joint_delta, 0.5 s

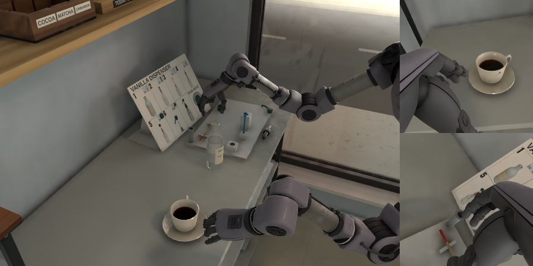R joints 41 15 83 20 -89 -8, 654 -358 941, -1 0 -100, 99 15 -1, 59, tips 15 11 125, 24 86 125, 5 82 125, -11 40 66, -27 38 60. L joints 33 13 95 40 -89 10, 617 240 936, -6 -45 -89, -99 15 -2, 96, tips 15 12 123, 26 -105 124, 5 -106 125, -16 -106 122, -40 -102 103. Torso joints 400. Base. Camera 694 895 1694, 1 -82 -57, -100 -1 0

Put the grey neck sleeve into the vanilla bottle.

R630457187479672395492t500504500i500493500m500496500r500500500l500499500 L509391416560575514500 B500500500
